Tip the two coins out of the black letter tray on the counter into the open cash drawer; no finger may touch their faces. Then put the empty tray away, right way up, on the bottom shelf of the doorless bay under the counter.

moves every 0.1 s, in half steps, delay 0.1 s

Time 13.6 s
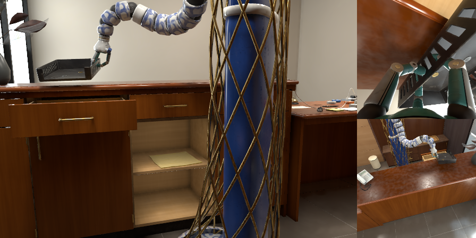C510 R393498652476596515403478486043t500512626i528525647m471526647e474441641

R525492453524492510500
R532492442533490510500
R536488433538488511500
R537488431540488512500
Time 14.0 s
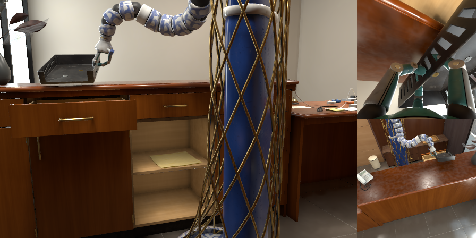C510 R396496646472592527405478479044t500513626i528525647m471526647e479443637

R538488427540486512500
R537490431540488512500
R529496437542490512500
R519502445542496512500e512528439
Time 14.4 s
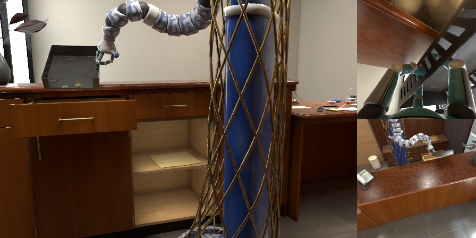C510 R402495635465582545408479467043t500512626i529525647m471526647e486444630

R509508455542500512500e502542431
R503510460538502513500e497554425
R498510465538504513500e497556425
R497510469538504513500e496558427
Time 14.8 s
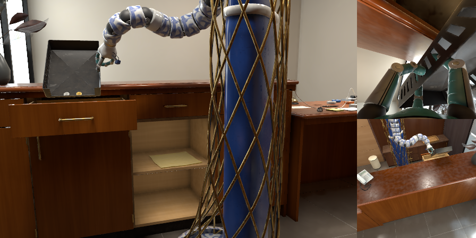C510 R404496629461567563409482462043t500512626i529525647m471526647e488450619

R497512469538504513500e497562425
R501514469536504513500e500562428
R503514470538504513500e500560430
R505516468538504513500e502560429
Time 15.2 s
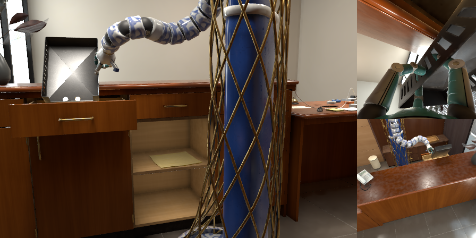C510 R403498625459550576409486460044t500513626i529525647m471527647e487459608

R507520469542506514500e503564425
R508522467542506514500e507568417
R510522465544506514500e510570412
R511522462544504514500e513568409
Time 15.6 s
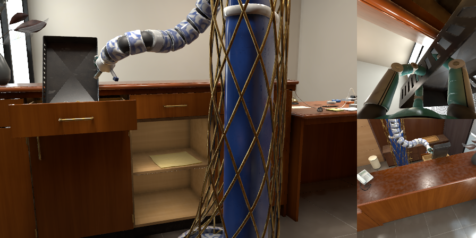C510 R404501621459529586409490460045t500513626i529525647m471527647e487469596

R512518460540504513500e513562409
R513516460538504513500e513554411
R513510462532504512500e511544416
R513508462530504511500e508534422
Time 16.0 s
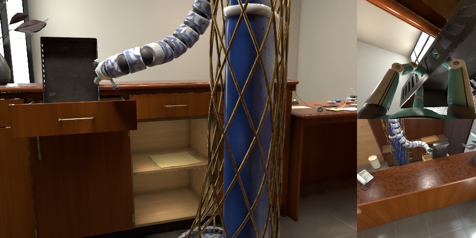C510 R405504616460505591409493460044t500513626i529525647m471527647e489480581

R510506465526502510500e502526431
R509506469524502510500
R508506473521502509500
R507498477517502508500
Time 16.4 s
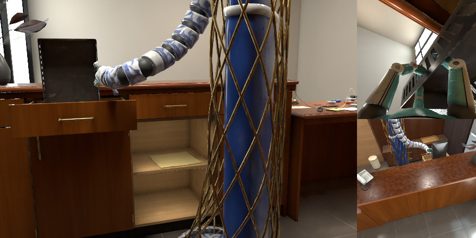C510 R407505611461489591408496460045t500513626i529525647m472529647e490485569

R506476483
R504450484
R505426489e519494523
R503410488e523494518
